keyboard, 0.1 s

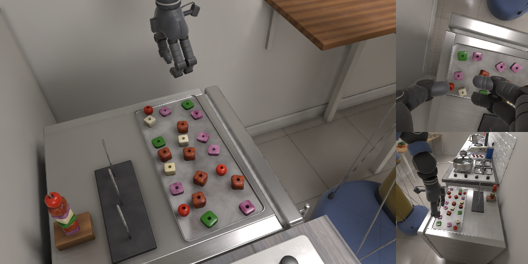R -72 525 719, 0 100 0, 52 0 -85, 35, tips 0 -32 161, 15 26 160, -15 26 160. Camera 1548, -1 74 67, 100 1 0

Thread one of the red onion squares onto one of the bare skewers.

> a5 f9 q1 x4
